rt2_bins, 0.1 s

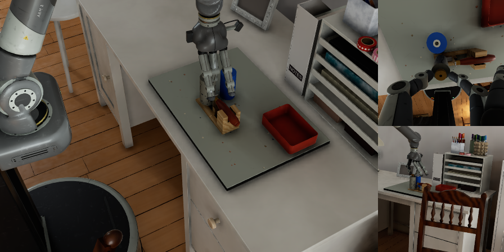R 601 -2 151, 0 0 -100, -9 -100 0, 34, tips 0 -30 175, 30 124 157, 0 28 178, -30 125 157. Base. Camera 179 -978 1051, 23 64 -73, 93 -36 -2

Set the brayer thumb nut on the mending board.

0 128 127 128 128 128 88 196 128 128 128 128 128 128 128 128 128 128 128 128 128 128 128
